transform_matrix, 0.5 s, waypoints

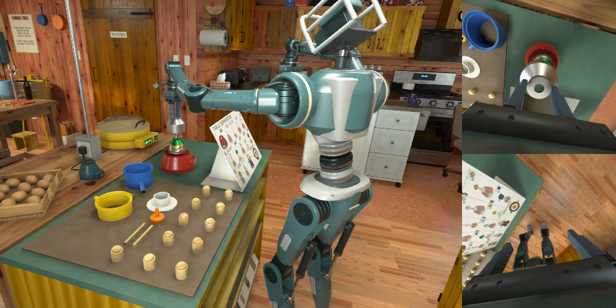R 396 -131 376, 0 0 -100, 0 -100 0, 110. L 583 386 263, -1 0 -100, 63 -77 0, 46. Base. Camera -599 882 566, 77 -53 -36, -56 -83 3
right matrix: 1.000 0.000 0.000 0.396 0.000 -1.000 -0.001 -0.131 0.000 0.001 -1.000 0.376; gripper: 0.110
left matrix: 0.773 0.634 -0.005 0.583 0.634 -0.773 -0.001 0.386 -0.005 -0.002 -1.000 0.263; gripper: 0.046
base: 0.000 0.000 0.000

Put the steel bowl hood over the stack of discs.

right matrix: 1.000 0.000 0.000 0.395 0.000 -1.000 0.000 -0.131 0.000 0.000 -1.000 0.376
left matrix: 0.772 0.635 0.001 0.596 0.635 -0.772 0.000 0.380 0.000 0.001 -1.000 0.261; gripper: 0.036
